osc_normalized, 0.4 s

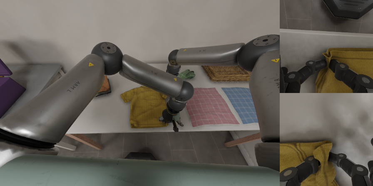R 600 -179 21, -1 -3 -100, -37 -93 3, 0, tips 0 -11 143, 23 82 143, 0 6 144, -23 83 143. L 371 -157 20, 1 -3 -100, -4 100 -3, 1, tips 0 12 143, 23 -87 141, 0 -6 143, -23 -78 145. Base. Camera 131 2 612, 61 3 -79, 4 -100 0

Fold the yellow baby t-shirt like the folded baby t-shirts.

[-0.005, 0.074, 0.186, -0.071, -0.001, 0.223, 1.00, 0.000, 0.000, 0.000, 0.000, -0.019, 0.013, 0.000, 0.000, 0.000, 0.000, -0.014, 0.005, 0.002, 0.039, 0.092, -0.111, -0.002, 0.000, 1.00, 0.000, 0.000, 0.000, 0.000, 0.000, 0.000, 0.000, 0.008, 0.000, 0.000, 0.007, 0.000, 0.000, 0.000, 0.000]
